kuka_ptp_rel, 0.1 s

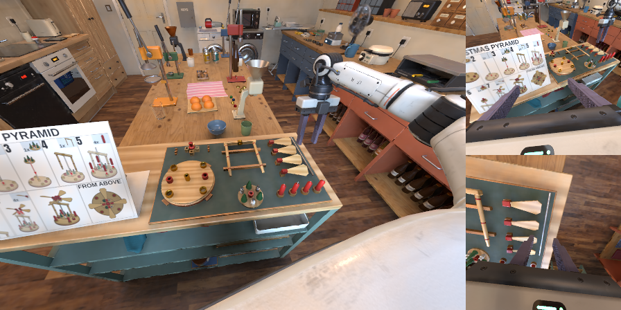R joints 81 58 -76 67 -93 105 21, 475 -463 92, -20 4 -98, -23 -97 0, 50. L joints -21 43 75 138 -70 97 -8, 306 345 261, 65 -51 -56, -54 -83 12, 128. Torso joints 388. Base. Head -21 47. Camera 145 -28 497, 64 -24 -73, -35 -94 0

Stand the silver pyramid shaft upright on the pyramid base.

R: PTP_REL {A1 -0.80, A2 0.19, A3 -0.11, A4 0.38, A5 0.00, A6 -0.81, A7 0.15}
R: GRIP(14.3)
